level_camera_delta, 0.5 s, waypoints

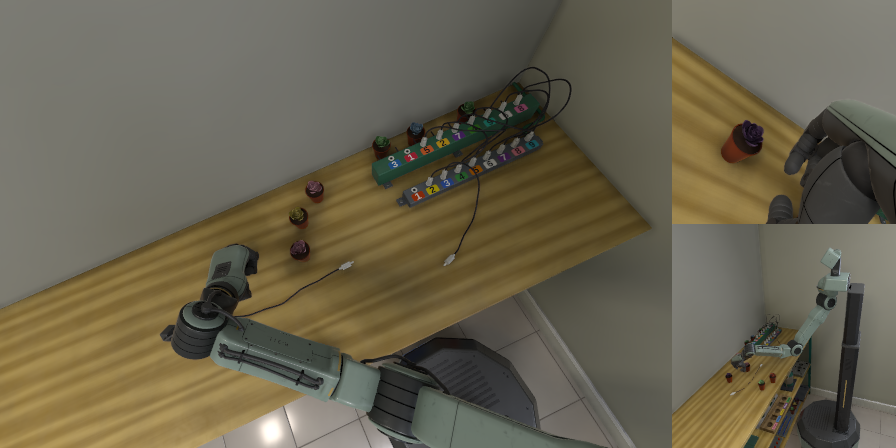R -291 735 175, 10 99 9, -19 -7 98, 14, tips 22 34 129, 23 80 130, 8 52 90, -13 48 80. Base. Camera 840, -10 92 37, 99 11 0

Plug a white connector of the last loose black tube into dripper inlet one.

R422544436491508529501t500500500i500501501m500500500r500500499 B500500500
